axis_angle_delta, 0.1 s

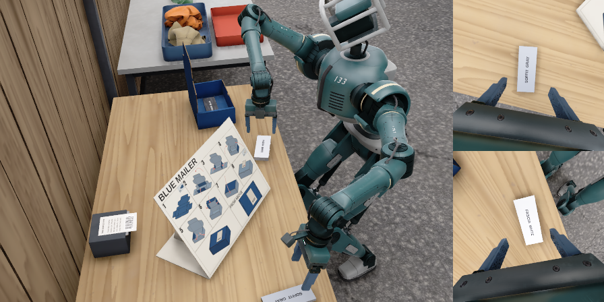R 377 -42 99, 0 1 -100, -87 49 0, 85. L 550 590 106, 26 -3 -96, -22 -98 -3, 85. Base. Camera 942 1215 1086, -25 -75 -62, -93 36 -5

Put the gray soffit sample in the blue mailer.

right position: 0.0 0.0 0.0
left position: 0.7 1.2 -0.3; rotation: -0.16 0.02 0.99 9.6
base: 0.0 0.0 0.0
